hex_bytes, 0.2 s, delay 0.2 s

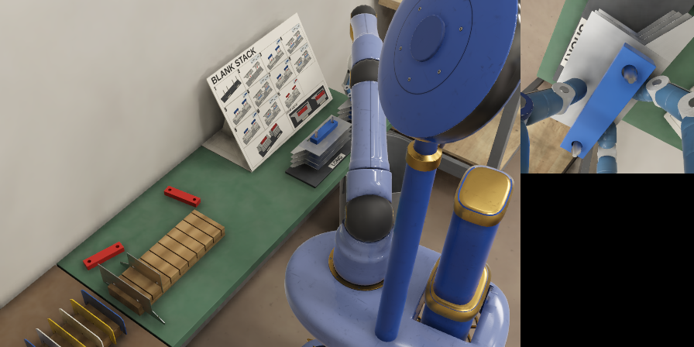R 293 1276 1656, 7 100 -2, -79 7 60, 41, tips 0 -28 147, 25 14 147, -25 14 147. Base. Camera 1379, -1 70 72, 100 1 0

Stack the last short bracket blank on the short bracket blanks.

7FE80D7F7800800800A9F8007ED80080E8078007F280E800800800800
